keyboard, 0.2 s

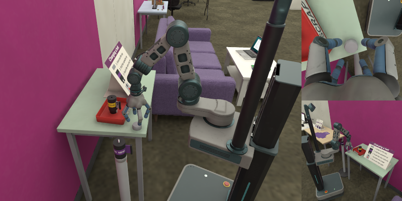R -78 759 945, 0 100 0, 31 0 -95, 80, tips 0 -49 157, 50 0 158, 0 49 157, -49 0 158. Base. Camera 833, 0 56 83, 100 0 0

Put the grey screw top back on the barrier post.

> a1 f20 s1 x10 thumb 0 5 0 index -5 0 0 middle 0 -5 0 ring 5 0 0
